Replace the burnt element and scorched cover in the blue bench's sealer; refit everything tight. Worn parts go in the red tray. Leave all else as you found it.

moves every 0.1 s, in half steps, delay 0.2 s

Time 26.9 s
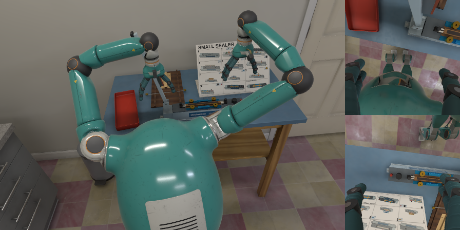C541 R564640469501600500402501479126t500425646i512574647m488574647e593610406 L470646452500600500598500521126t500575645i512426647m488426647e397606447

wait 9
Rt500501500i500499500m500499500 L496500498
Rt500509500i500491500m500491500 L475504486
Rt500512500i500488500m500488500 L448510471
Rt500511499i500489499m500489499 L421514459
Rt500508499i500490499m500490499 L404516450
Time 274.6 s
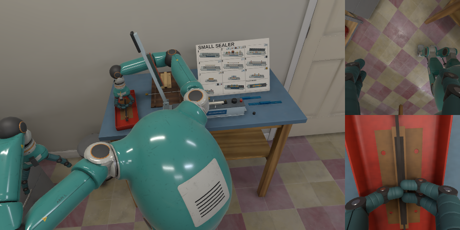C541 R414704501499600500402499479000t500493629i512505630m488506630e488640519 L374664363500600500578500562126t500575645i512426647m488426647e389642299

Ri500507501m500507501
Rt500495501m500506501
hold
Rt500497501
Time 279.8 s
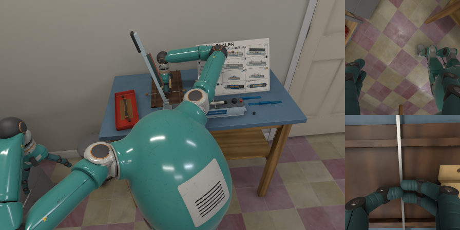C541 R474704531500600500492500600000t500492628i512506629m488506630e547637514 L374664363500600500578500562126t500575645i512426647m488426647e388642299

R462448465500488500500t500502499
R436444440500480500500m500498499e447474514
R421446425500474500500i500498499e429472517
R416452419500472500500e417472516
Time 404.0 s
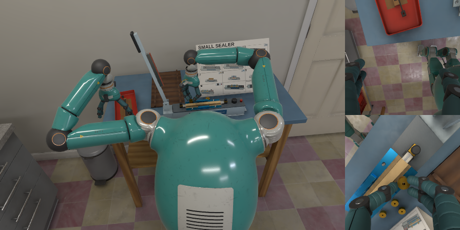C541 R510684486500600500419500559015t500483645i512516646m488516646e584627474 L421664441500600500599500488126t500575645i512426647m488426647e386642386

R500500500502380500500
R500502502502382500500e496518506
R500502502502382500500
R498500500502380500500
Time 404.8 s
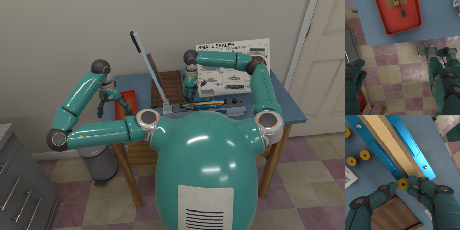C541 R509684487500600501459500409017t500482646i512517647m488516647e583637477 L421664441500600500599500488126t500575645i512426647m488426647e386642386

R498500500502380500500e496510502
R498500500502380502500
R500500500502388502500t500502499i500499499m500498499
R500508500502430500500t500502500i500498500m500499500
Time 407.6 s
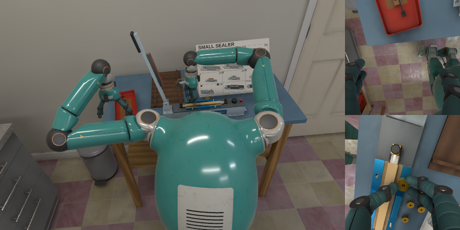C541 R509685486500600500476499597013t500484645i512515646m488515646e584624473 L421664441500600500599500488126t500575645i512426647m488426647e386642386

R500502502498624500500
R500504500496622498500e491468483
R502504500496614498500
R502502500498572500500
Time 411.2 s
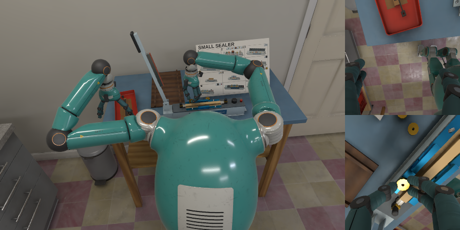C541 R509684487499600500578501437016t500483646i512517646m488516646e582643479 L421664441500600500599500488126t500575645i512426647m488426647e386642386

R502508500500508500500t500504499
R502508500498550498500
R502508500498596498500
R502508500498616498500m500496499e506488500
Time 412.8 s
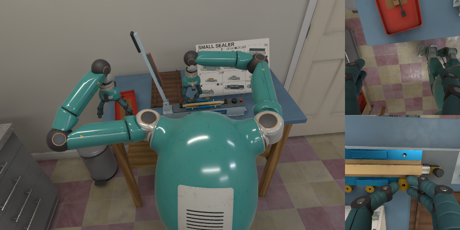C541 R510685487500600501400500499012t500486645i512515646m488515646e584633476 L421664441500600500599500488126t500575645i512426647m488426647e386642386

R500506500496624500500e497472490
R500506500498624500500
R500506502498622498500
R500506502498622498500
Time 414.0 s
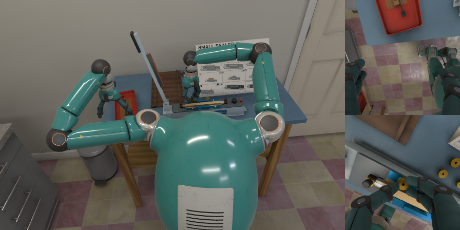C541 R509685486500600500587500549010t500486645i512514645m488513646e582616469 L421664441500600500599500488126t500575645i512426647m488426647e386642386

hold
Rt500503499
R502500502t500501500i500500501m500500499
R502494500500494498500t500496501i500503501m500503500
R502496500502454500500t500493501i500505501m500505501
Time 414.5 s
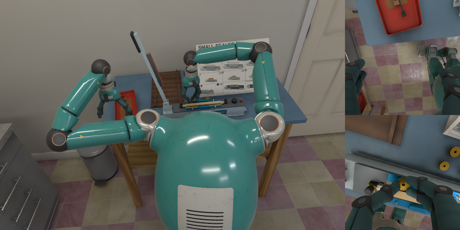C541 R509685486499600500593501538009t500487644i512514645m488513646e582616469 L421664441500600500599500488126t500575645i512426647m488426647e386642386

R500498500502408500500m500505501e503518510
R502500500502386500500
R502500500502382500500
R502502500502382500500e509530513
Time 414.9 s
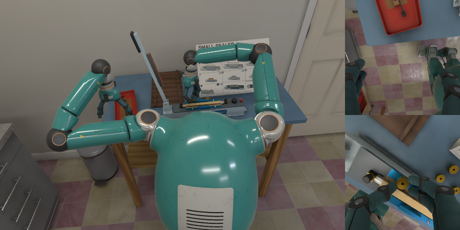C541 R509684486500600500566500575019t500481645i512518647m488518647e583618470 L421664441500600500599500488126t500575645i512426647m488426647e386642386

R500502500502382500500
R500500500500380500500t500504499i500496499m500497499e503524510
R502500502500382502500t500502500i500498500m500498500
R502500500502380502500t500505499i500496499m500496499e503524510
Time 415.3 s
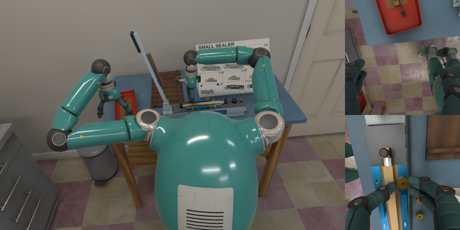C541 R510684486500600501495499600020t500481645i512518647m488518647e584624473 L421664441500600500599500488126t500575645i512426647m488426647e386642386

R500500500502380502500t500500501i500500501m500499500
R500500500502380500500t500505499i500496499m500496499e497522508
R500502502502382500500t500499501i500501501m500501501
R500500502502382500500i500501500e500520506
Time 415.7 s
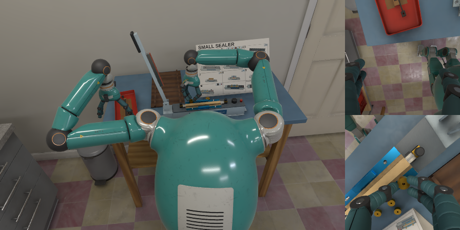C541 R510684486499600500413499550014t500484645i512516646m488515646e584630475 L421664441500600500599500488126t500575645i512426647m488426647e386642386

R500502502502390500500t500499500i500501500m500501500
R500506500500430500500i500499500m500499500
R500510500500474500500t500503500i500496500m500496500
R500508500t500504499i500497499m500497499
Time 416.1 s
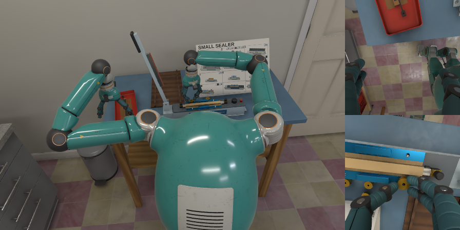C541 R510684487500600500403500477014t500484645i512515646m488516647e584634477 L421664441500600500599500488126t500575645i512426647m488426647e386642386

R500506500500508500500t500505499i500497499m500497499
R500508500498550500500t500505498e500492498
R500508500498594500500e504480494
R500508500498616498500
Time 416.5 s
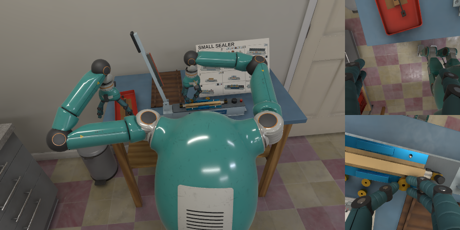C541 R510685487500600500404500472011t500485645i512514646m488514646e584636477 L421664441500600500599500488126t500575645i512426647m488426647e386642386

R500508500498622498500
R500508500498624498500
R500508500498614500500e501478492
R500508502498572500500
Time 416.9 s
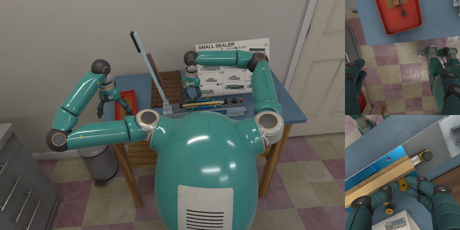C541 R510685486500600500415500552011t500486645i512514646m488515646e584631476 L421664441500600500599500488126t500575645i512426647m488426647e386642386

R502508502500528500500
R502508504500508498500
hold
hold
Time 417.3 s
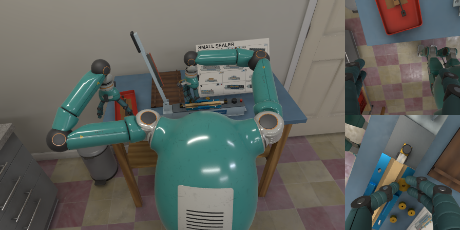C541 R509685486499600500443499582011t500486645i512513646m488516646e584628474 L421664441500600500599500488126t500575645i512426647m488426647e386642386

R504508504500528500500t500504499i500500499m500495499
R502508504500550500500
R504508504500538498500
hold
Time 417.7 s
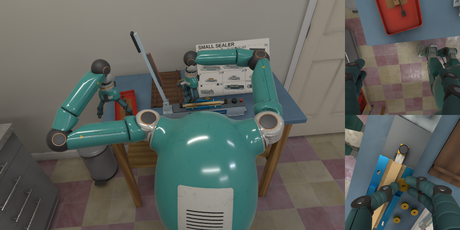C541 R509685486499600500449500586011t500486645i512513646m488516646e584628474 L421664441500600500599500488126t500575645i512426647m488426647e386642386

hold
R502508502500504500500
hold
hold
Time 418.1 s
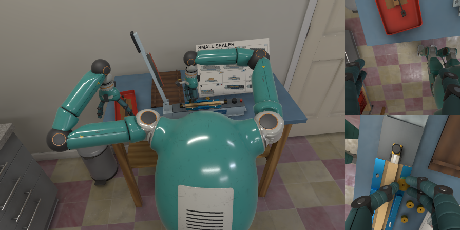C541 R509685486500600500464500593011t500486645i512513645m488515646e584627474 L421664441500600500599500488126t500575645i512426647m488426647e386642386

R502508502498550498500
R500508502498600498500e497480492
R500508502498620498500e497472488
R500508502498614500500e495472488
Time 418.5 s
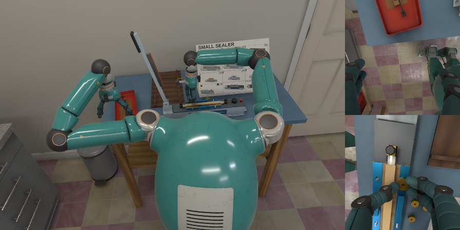C541 R509685486500600500488500599010t500486645i512514645m488514646e584626474 L421664441500600500599500488126t500575645i512426647m488426647e386642386

R504508502498574500500i500498500m500497499e498486494
hold
hold
hold
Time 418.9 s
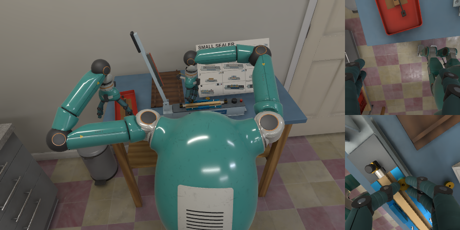C541 R509685486499600500549500587009t500487644i512513645m488514646e583621472 L421664441500600500599500488126t500575645i512426647m488426647e386642386

R502502500500502498500t500502499i500499500
R502496500500494498500t500499500i500502501m500500499
R502496500502456500500t500494501i500505501m500504500
R502498500502416500500t500493502i500506501m500506501
R502500500502398500500e503522510
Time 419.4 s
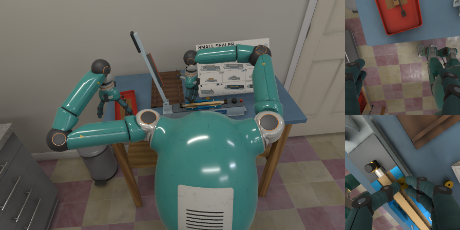C541 R509684486500600500544500590009t500487644i512513646m488513646e583621471 L421664441500600500599500488126t500575645i512426647m488426647e386642386

R500500500502392500500
R500500500502392502500e505520508
R500502500500392500500t500502500i500498500m500498500
R502500502502390500500t500505498i500497499m500497499
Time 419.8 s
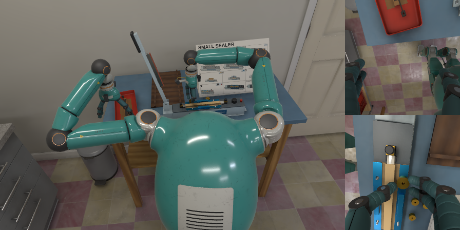C541 R510684486500600501470499595020t500481646i512518646m488518647e584626474 L421664441500600500599500488126t500575645i512426647m488426647e386642386

R500500502502390500500t500501500i500498500m500498500e501522508
R500502502502390500500t500505498i500497499m500496499
R500500500500390500500t500499501i500500501m500500501e498518506
R500502500500390500500
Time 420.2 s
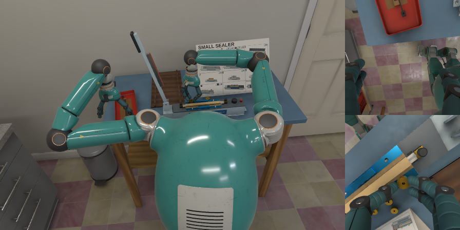C541 R510684487500600501410500544015t500484645i512516646m488516646e584631475 L421664441500600500599500488126t500575645i512426647m488426647e386642386

R500502500502398502500t500499501i500499501m500499501
R500506502502436502500t500504499i500497499m500496499
R500510502500476500500t500503500i500497500m500496500
Rt500503499i500497499m500497499
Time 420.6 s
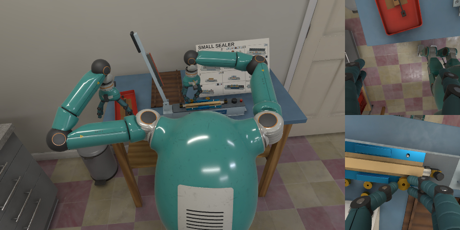C541 R510685487499600500404499470014t500484646i512516647m488516647e584635477 L421664441500600500599500488126t500575645i512426647m488426647e386642386

R500508500500510498500t500505498i500496498m500496498
R500510500500552498500i500496499e500486496
R500510498498594500500m500496499e504480494
R502508498498616500500i500498500e502480494
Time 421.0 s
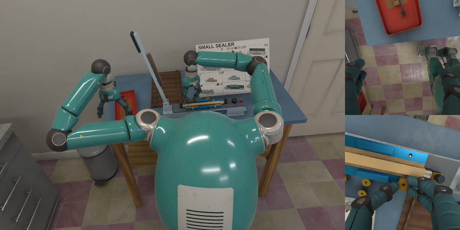C541 R509685487500600501404500473011t500485645i512514646m488514646e584636477 L421664441500600500599500488126t500575645i512426647m488426647e386642386

R500508500498614498500e502482494
R500508502498574498500
hold
R504510506500508500500
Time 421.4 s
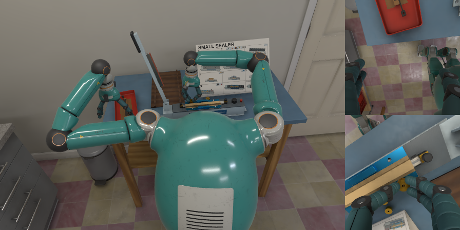C541 R509685486500600500409499540009t500487644i512512646m488515647e584631476 L421664441500600500599500488126t500575645i512426647m488426647e386642386

hold
hold
R500500502500500500500 Le504494496
hold
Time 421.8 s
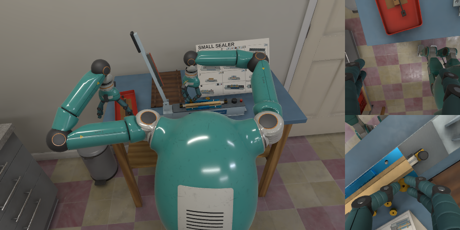C541 R509685486499600500414499551008t500488644i512511645m488515647e584631475 L421664441500600500599500488126t500575645i512426647m488426647e386642386

Ri500499500
Rt500502500m500496499 L500500500
Rt500503499i500498499m500495498
R500500500500500500500t500504499i500497499m500494498
hold
Rt500505498i500496498m500494498
Rt500506497i500495498m500493497
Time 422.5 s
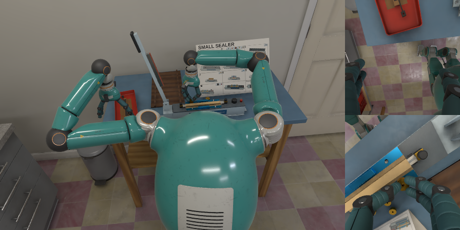C541 R509684486499600500414499550005t500489644i512511646m488513646e584631475 L421664441500600500599500488126t500575645i512426647m488426647e386642386

hold
Rt500503499i500498499m500496498
Rt500496500i500503500m500502499
Rt500492502i500507501m500505501
Rt500491502i500508501m500506501
Rt500493502i500505501
Rt500497500
hold
R500498500
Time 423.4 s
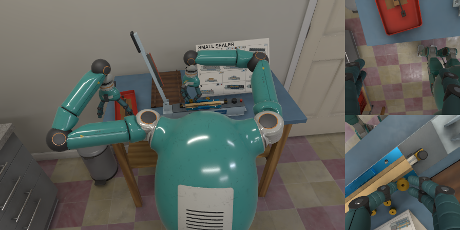C541 R509684486499600500414499550019t500481646i512518646m488518647e584631475 L421664441500600500599500488126t500575645i512426647m488426647e386641386

R502484502500502498500
R508468505500500498500
R523456512500488500500
R542452523500472502500t500497500i500503500m500503500
